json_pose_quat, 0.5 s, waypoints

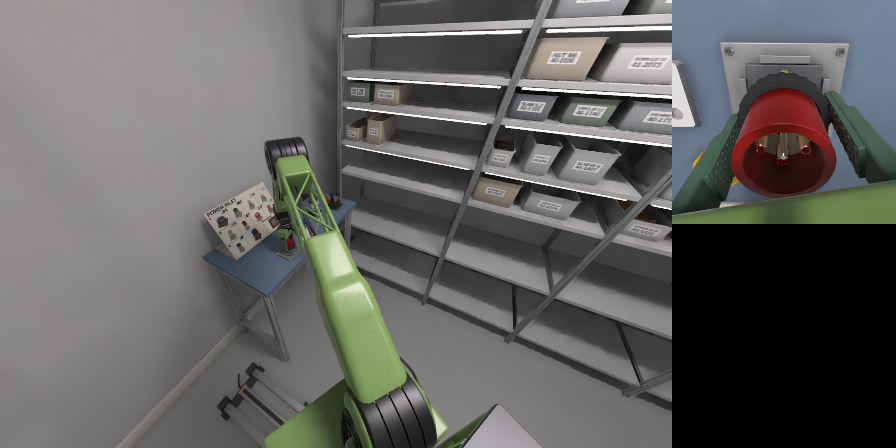R 960 -143 51, 0 0 -100, -66 75 0, 75. Base. Camera 12 148 939, 66 -43 -61, -54 -84 0
{"arm": {"position": [0.960, -0.143, 0.051], "rotation": [0.001, 0.355, -0.935, -0.002], "gripper": 0.075}, "base": [0.000, 0.000, 0.000]}

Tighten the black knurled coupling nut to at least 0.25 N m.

{"arm": {"position": [0.960, -0.143, 0.050], "rotation": [0.000, -0.045, -0.999, -0.002], "gripper": 0.065}}
